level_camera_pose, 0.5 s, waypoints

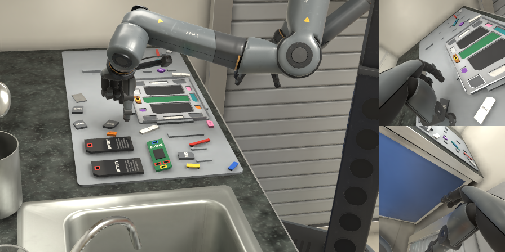R 244 779 1733, 0 100 0, -99 0 16, 96, tips 17 -13 122, 29 106 123, 6 107 125, -18 107 121. L -125 676 1321, 0 100 0, 35 0 -94, 44, tips 17 -5 121, 27 -88 122, 6 -43 75, -13 -40 66. Camera 1546, 2 48 88, 100 -5 0
R561695683500600500401500516096t500500500i500500500m500500500r500500500 L469669580500600500535500406044t500500500i500500500m500500500r500500500

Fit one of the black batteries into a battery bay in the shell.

L464672554500600500533500406044m500500499
